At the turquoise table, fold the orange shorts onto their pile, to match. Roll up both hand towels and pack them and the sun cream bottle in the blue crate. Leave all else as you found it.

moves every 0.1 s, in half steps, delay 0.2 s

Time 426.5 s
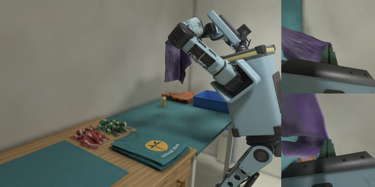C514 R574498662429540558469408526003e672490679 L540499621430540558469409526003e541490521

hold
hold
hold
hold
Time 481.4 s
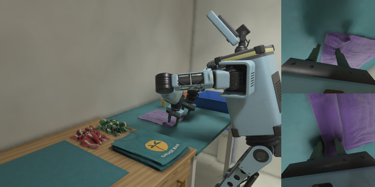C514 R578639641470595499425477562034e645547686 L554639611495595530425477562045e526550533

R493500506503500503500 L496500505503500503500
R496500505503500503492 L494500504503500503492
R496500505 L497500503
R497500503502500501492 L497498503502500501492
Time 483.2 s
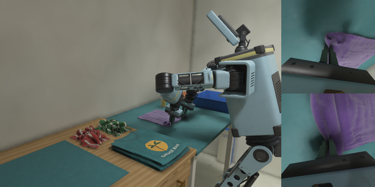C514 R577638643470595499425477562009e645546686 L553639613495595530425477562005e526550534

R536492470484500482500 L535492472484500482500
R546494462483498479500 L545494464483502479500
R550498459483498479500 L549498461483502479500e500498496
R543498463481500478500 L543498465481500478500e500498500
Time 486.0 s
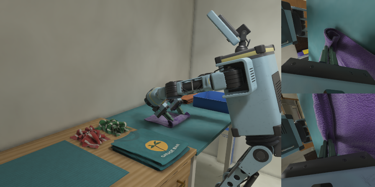C514 R579634640545563437451577541005e623568658 L555635611571563467451577541005e545567565

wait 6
R496502505501500503500 L496500505502500501500
R492502507503500503500 L492502507503500503500
R489502510505500504500 L489502510504500506500
R486502511506500507500 L486504511504500506500
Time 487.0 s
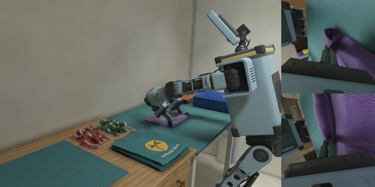C514 R579634641545564437450576541005e623568658 L554635611570564468450576541005e545567565

R483506512507500508500 L485506513506500507500
R485510513507500508500 L485510513507500508500
R490508508506500507500 L490506508506500507500
hold
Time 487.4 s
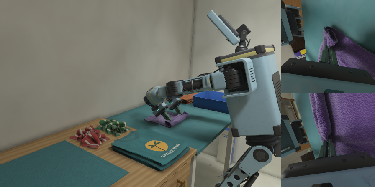C514 R576635643542568440446572544005e621567656 L551636614567568470446572544005e546567567

hold
hold
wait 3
R499500497
hold
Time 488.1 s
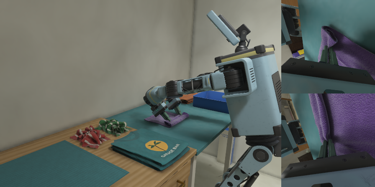C514 R575636644540570441445570545005e621567656 L550636615565570471445570545005e546566567

R500500500
hold
hold
hold
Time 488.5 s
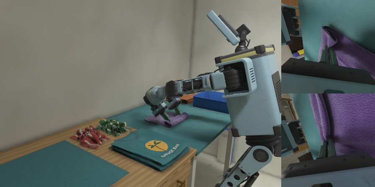C514 R575636644540570441445570545005e621567656 L550636615565570471445570545005e546566567

R498500499500500500510 L500500500500500500510
R497498501500500500517 L499498502502500501517
R499496502 L497496501
R498494504501500503500 L495492502502500501500
R491486509504500506500 L492486507503500503500
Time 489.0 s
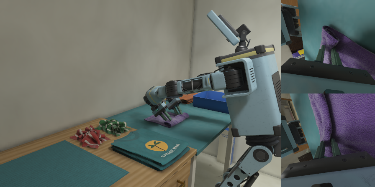C514 R575635644540570441445570545022e621567656 L550636615565570472444570546022e546566567

R483480512507500508504 L485478513506500507504
R483474514507500508500 L482474516508500510500
R483474514508500510506 L483476514508500510506
R489482510511500514500 L490482508511500514500e469462472
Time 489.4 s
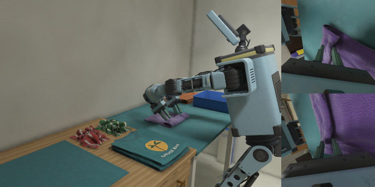C514 R572632646537574444442566548026e622564659 L548632617563574474442566548026e544564566

R498490505516500518500e536456561 L497488503516500518500e457458454
R503492499519500522505 L502490496519500522505
R507488494521500525500 L505488494521500527500
R511492490524500529506 L511492490524500529506
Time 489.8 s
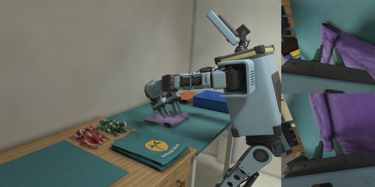C514 R570629648528583451435554554037e626557668 L546629618553583481435554554037e538556560

R514492489524500529500 L517492488524500529500
R516492485524500529505 L517492486524500529505e475456444
R517494486524500529500 L517494486524500529500
R517498488524500529500 L516498485524500529500
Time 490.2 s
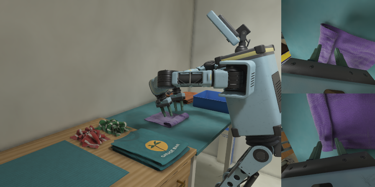C514 R573627646509594467426529561048e636546680 L548627616534594497426529561048e530548547

R514502489522500528500 L515502487522500528500
R512504488522500528504 L514504489522500528504
R514506489521500525500 L515508487521500525500
R517508488521500525500e499472497 L516510485521500525500e498486486
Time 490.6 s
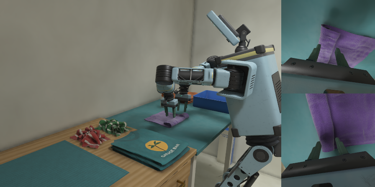C514 R576626643486598486423498564052e643535685 L552627613511598516423498564052e526539537

R517512488521500525500 L515512487521500525500
R515514487521500525504 L515512487521500525504
R515518487523500526500 L516518485521500527500
R515514487520500524500 L516516490518498524500
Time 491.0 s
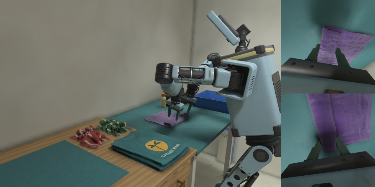C514 R580628640470595499425477562056e644532685 L555629611495595530425477562056e526538534

R508508493511500514500 L509508495512498512500
L502500501505500504500
R497500501
hold
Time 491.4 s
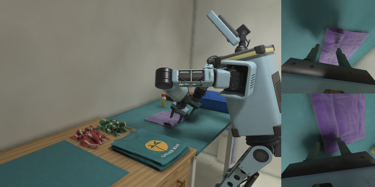C514 R582631638458590509429461558056e644537685 L558631609483590540429461558056e526544532

R500502500 L497502501
R497508501498500499500 L494508504499500497500
R497514503497500497503 L493516506497500497503
R496518505495500496500 L493518506495500496500
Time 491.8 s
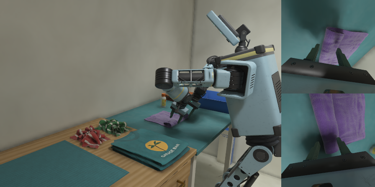C514 R582631638458590509429461558056e643538685 L557631609483590540429461558056e526544533

R497518503495500496500e502516501 L494518504495500496500
R499518502494500493500e505522502 L497518503496500494500
R499518502493500492500e504520502 L499520502494500493500
R499518502493500492500 L499518502493500492500
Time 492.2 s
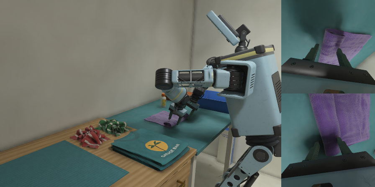C514 R581635639461592506428465560059e643540685 L556635610486592537428465559059e526545534

R497514501494500493491 L499514502493500492491
R497508503 L497506503e501494507
R496504505500500500485 L494504504500500500486e502496505
R495502506501500503500 L493502506503500503500e501498503
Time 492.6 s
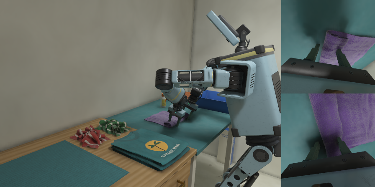C514 R581638639466594502426472561050e644542685 L556639610491594533426472561050e526545536

R492502507503500503490 L492500507504500502491e502500501
R492502507502500501490 L493502506e500502500
R491500505500500500493 L490500507500500500493
R494502504 L493502506
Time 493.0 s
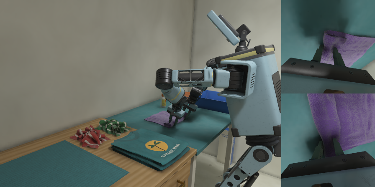C514 R579638640464593503426470561032e643543685 L554639612490593534426470560033e527545536

R494500504500500500490 L493498506500500500490
R496500505499500497490 L497500503497500497490
R497500503495500496491 L497500501495500496492
R497500501495500496492 L499500502495500496492
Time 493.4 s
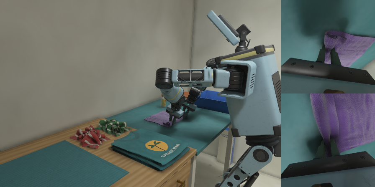C514 R578638641465594503426470561017e643543685 L553639613490594534426471561017e527545537

R499500502496500494494 L499500502497500497494
R499500502497500497494 L499500502499500497494
R499502502500500500495 L498502499498500499494
R500502500500500500495 L498502499
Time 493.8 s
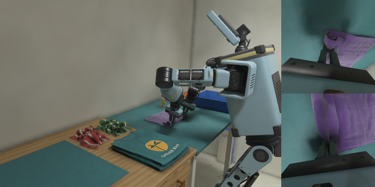C514 R578638642468595500425475561011e643542684 L553639613493595531425474561011e527544538

R500502500500500500495 L500502500500500500500
hold
hold
hold
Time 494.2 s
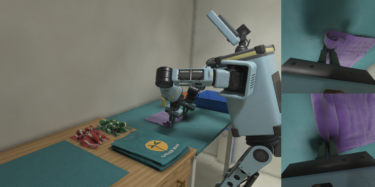C514 R578638641468595500425475561011e643542684 L553639613494595531425475562011e527544538

R506494496494500493500 L504494495494500493500
R511488490489500486500 L511490490489500486500
R516488485488500483500 L517488486487500485500
R523492480486500483500 L524492482487500485500
R533494471484500482500e502492501 L535494472486500483500
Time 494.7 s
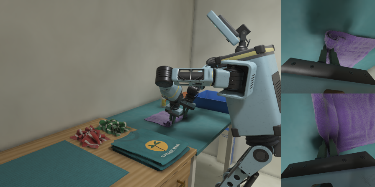C514 R579637640474596495424483563010e643540684 L554637611500596526424483563010e527541538

R543496463482500481500e504496502 L543496463483500479500
R546498462483500479500 L545496464481500478500
R539498467481500478500 L541498468481500478500
R524498482480500476500 L524498480480500476500
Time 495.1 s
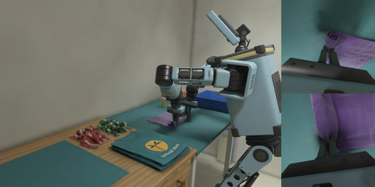C514 R586636635485598486423498563010e643539685 L560636606510598517423497563010e526541537

R507496494478500472500 L505496494479500475500e502512510
R497494503476500471500 L496492505478502472500e505516518
R490492507475500473500 L492492507478502472500e506524520
R490490508477500474500 L490492508478500472500e509528524
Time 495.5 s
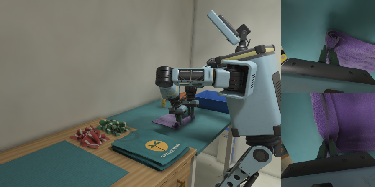C514 R591635631503596472424520562010e644542685 L566635602527596503424520562010e527543537

R490494507478500472500 L490494508476500471500
R490494508478500472500 L489494510478500472500
R490498508478500472500 L489498510479500473500
R487500509477500474500 L489500510479500475500
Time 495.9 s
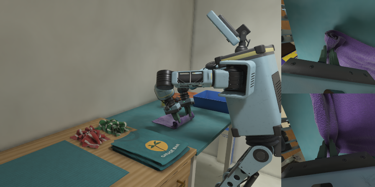C514 R589633633521588457431545557010e641549683 L564634603547588487431545557010e529548543

R487502509479500475500 L489502510479500475500
R489502510479500475500 L489502510479500475500
R489502510480500476500 L486502511480500476500
R487504509486500483500 L486504511486500483500
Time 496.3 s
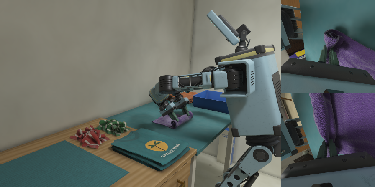C514 R586633635537573443442566547010e634558676 L561634606563573474442566548009e533557551

R487506509493500490500 L486506511491500491500
R488506512495500496500 L486506511495500496500
R491506511497500497500 L490508508497500497500
R493504506 L493506506
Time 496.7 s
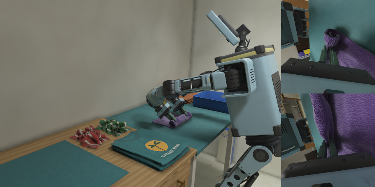C514 R583634637547561436452578539009e626567664 L558634608572561466452578539009e542565562

hold
hold
hold
hold
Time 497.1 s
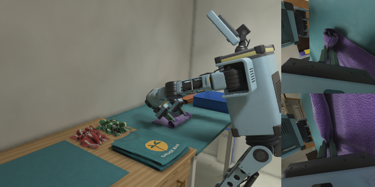C514 R582635638547560435453579539009e624568661 L557635609573560466453579539009e544567564

hold
R496502505 L494502504
R491504509 L490504507502500501500
R490504507502500501500 L491504509501500503500
R494502504503500503510 L492502507501500503510
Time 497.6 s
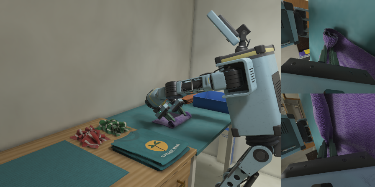C514 R581635639547560435453579539009e623569658 L556636610573560466453579539009e545567566

R497500503503500503504 L497500503501500503504
R498498504503500503514 L499496502503500503508
R497494501 L497492501503500503500
R497488503503500503508 L497490501503500503509
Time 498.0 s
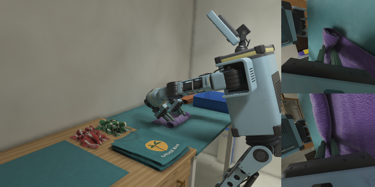C514 R580635640546562436451578540015e623568659 L555636611571562467451578540014e545567566

R492484507504500506500 L490484507505500504500
R484478517507500508500 L482476516507500508500e489470499
R478474519507500508500 L478474519508500510500
R479474517508500510506 L479474517508500510506
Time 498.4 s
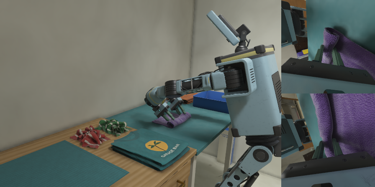C514 R579633640544564438449575542029e624565662 L554634611570564468449576542028e543565565

R486480511514500517500 L487482509512500517500
R496488505520500523504 L497486503518500524505
R503490499523500526500e542440561 L503490497522500528500
R506490496522500528505e542440552 L505490494525500527504
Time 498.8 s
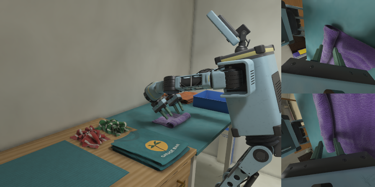C514 R575628644538573443443567547035e625559666 L550629615563573473443567547034e540557563

R508492493522500528500 L508492493523500526500
R510494492522500528504 L510492492522500528505e476450452
R513496491522500528500 L513494491522500528500e481450456
R513492491524500529504 L511494490524500529504e483454459
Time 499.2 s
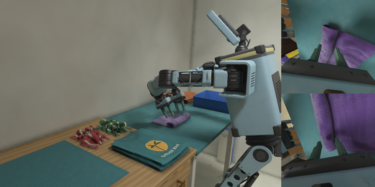C514 R576626643522588457431545557044e634547678 L551627614547588487431545557043e531547550

R511496490524500529500 L514498489522500528500e488460464
R511498490523500526500 L514500489522500528500e493462473
R510500492523500526500 L510500492522500528500e497462479
R510504492523500526505 L511502490523500526504
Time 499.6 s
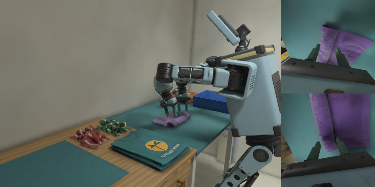C514 R579625641502596473424519562052e641537683 L553626612527596503424519562052e528537542

R513506491521500527500e506476501 L512506488521500525500e497486483
R514506489522500528500e508498506 L512508488521500527500e495506482
R514510489523500526500e506512505 L514510489522500528500e494518484
R514512489523500526503e499518502 L514510489522500528504
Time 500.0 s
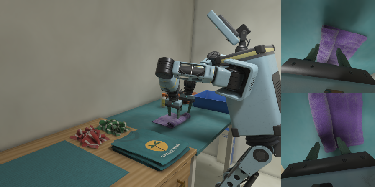C514 R581626639482598489423493563057e643529684 L556626610507598519423493563056e527531537

R514512489522500528500 L514512489522500528500
R515514487521500527500 L514514489521500525500
R506506492514500517500 L509506495517500516500
L503502499
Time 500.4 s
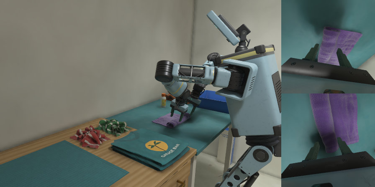C514 R585628636461592506427466559060e644535685 L560629607486592537428465560060e526538534

R497500501502500501500
hold
R499502502
R497510503 L496510505498500499500
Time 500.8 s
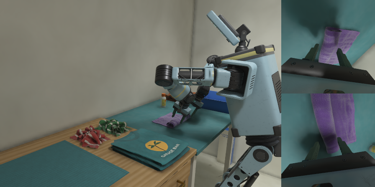C514 R586629635456589510429459558060e643536685 L561629606482589541430459558060e526540534

R492520507498500499500 L490520507
R491524509497500497500e504522502 L490524507497500497500
R492522507497500497500e502518501 L492522507497500497500
R497522503495500496500 L496520505495500496500
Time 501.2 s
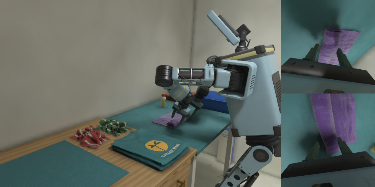C514 R585631636457590510429460558060e643538685 L560631607482590541430459558060e526541534

R499522502495500496500 L500522500496500494497
R500518500494500493500 L497518501496500494500
R500516500494500493491e502514501 L500516500494500493493
R497510501e505516502 L497508503497500497500e500508500
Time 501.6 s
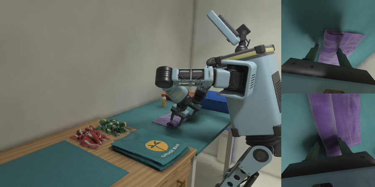C514 R584636637459591507428463559060e643541685 L559636608485591538428463559057e526543536

R496504505502500501487e504510502 L496504505501500503492
R493500506503500503500e500504500 L493502506
R492502507503500503492 L493502506503500503492
R492504507 L492502507500500500500
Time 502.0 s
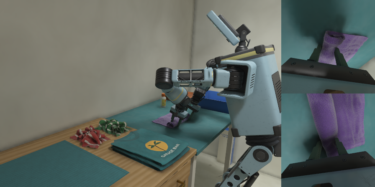C514 R583638637462592506427466560042e644544685 L558638608487592537428465560042e526545536

R492500507498500499492 L492502507499500497492
R493500506497500497500 L493502506497500497500
R493502506497500497490 L494502504497500497490
R497502503497500497490 L494502504497500497490
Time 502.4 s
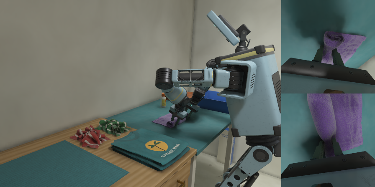C514 R581638639461592506427466560027e644543685 L556639610487592537427466560027e526544536

R498502504495500496490 L495502502495500496490
R498502504496500494490 L496502500495500496490
R498502504496500494493 L498504499495500496492
R498502504497502497493 L498506499497498497493
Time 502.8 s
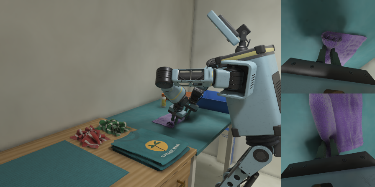C514 R581638639464593503426469560014e643542685 L556638610490593535427469561015e527543537

R498504504499502497493 L497506501498498499493
R499504502500500500494 L498506499498500499493
R499504502500500500494 L496506498498500499493
hold
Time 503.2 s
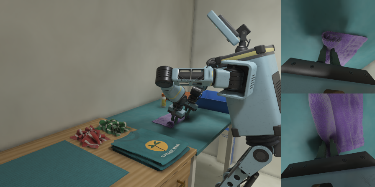C514 R581638639466594502426472561013e643541685 L556638611491594533426472561013e527542537

hold
hold
hold
R504498500495500491500 L502500496492500494500e499500497
R509492495488500483500e500490500 L506494492487500485500e499500493
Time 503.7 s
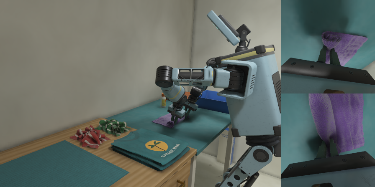C514 R581638639466594501426472561013e643542685 L556638610492594533426472561013e527542537

R512492488484500482500e509500504 L512492488484500482500e498496495
R518494484484500482500e508504506 L518494484482500481500e500492500
R527494479483500479500 L528494478483500479500e501492503
R533496471481500478500 L535496472483500479500
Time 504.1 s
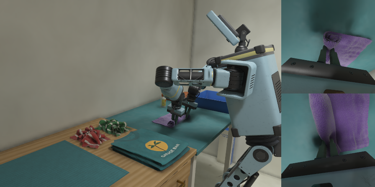C514 R582636637476597494424485563012e644541685 L557637609501597525424485563012e526542536

R534496469481500478500 L534498469483500479500
R532498473481500478500 L532498473481500478500
R520498485480500476500 L518496484480500476500
R506496496479500473500 L504496495477502474500
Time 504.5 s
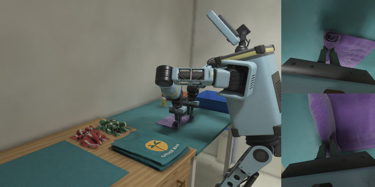C514 R589635632491598481423505564012e645541686 L564636603516598513423505563012e526541536

R497494503476500471500 L496494505478502472500
R490492507476500471500 L492492507478500472500
R490492507476500471500 L490492508476500471500
R490492507476500471500 L490494508476500471500e513526534
